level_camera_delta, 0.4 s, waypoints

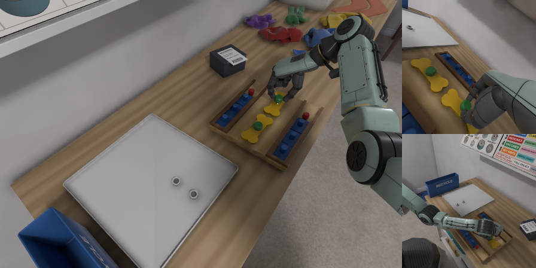R 261 505 572, 0 100 0, -91 0 42, 12, tips 19 35 148, 20 78 150, 8 54 76, -13 51 68. Base. Camera 573, -2 78 63, 100 3 0

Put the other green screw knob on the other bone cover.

R499510501501500500488t502510498i501491498m500499501r500500500 B500500500
